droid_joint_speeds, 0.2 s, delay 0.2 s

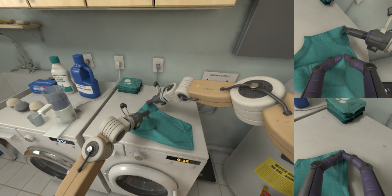R joints 96 4 -124 50 -20 2 -150, 684 -57 57, 64 39 -66, 52 -85 0, 0, tips 0 -9 145, 0 5 144. L joints 26 -7 -29 98 -10 -60 154, 546 -16 70, 75 -46 -48, -1 -73 68, 0, tips 0 9 144, 0 -7 144. Torso joints 456. Base. Head -3 36. Camera 114 -5 491, 81 -4 -59, -5 -100 0

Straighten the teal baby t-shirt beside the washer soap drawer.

[0.00, 0.00, 0.00, 0.00, 0.00, 0.00, 0.00, 1.00, 0.000, 0.000, 0.000, 0.000, 0.000, 0.000, -0.03, 0.02, 0.05, -0.05, -0.04, 0.09, -0.01, 1.00, 0.000, 0.000, 0.000, 0.000, 0.000, 0.000, 0.000, 0.000, 0.000, 0.00, 0.00, 0.00]
